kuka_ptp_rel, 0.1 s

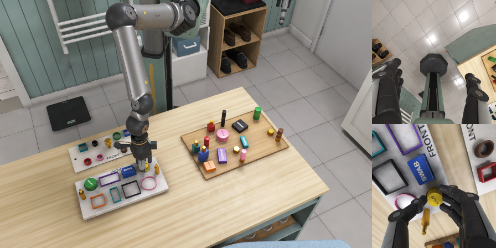R joints 38 129 -94 95 -40 26 -40, 52 -743 49, 0 0 -100, -29 96 0, 28, tips 0 -22 145, 23 18 146, 0 24 147, -23 18 146. L joints 143 10 -118 97 -67 50 -96, 484 29 315, 0 0 -100, 0 -100 0, 126, tips 0 76 145, 23 -74 147, 0 -74 147, -23 -74 147. Torso joints 724. Base. Camera 378 -1433 1122, -15 65 -75, 97 23 0

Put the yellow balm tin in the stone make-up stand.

R: PTP_REL {A1 0.03, A2 -0.04, A3 -0.09, A4 -0.02, A5 0.06, A6 -0.03, A7 0.00}
R: GRIP(13.1)
